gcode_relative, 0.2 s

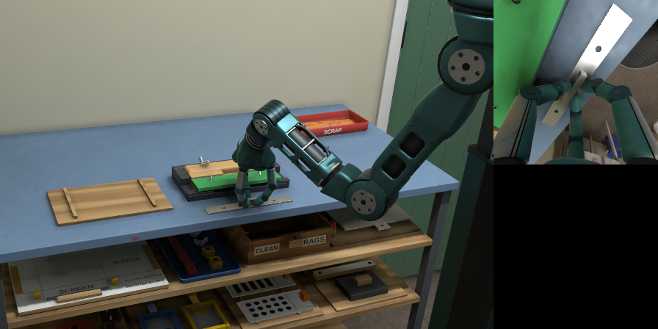R 301 -387 20, 0 0 -100, -1 100 0, 16, tips 0 -17 153, 14 8 152, -13 8 152. Base. Camera 921 876 772, -39 -82 -43, -91 40 7

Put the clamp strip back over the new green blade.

G91 G1 X0.0 Y0.0 Z0.0 A0.0 B0.0 C0.0 S0.0
M100 (thumb) 0.0 9.0 -4.2
M100 (index) -9.8 -5.9 -5.1
M100 (middle) 9.4 -5.4 -5.0
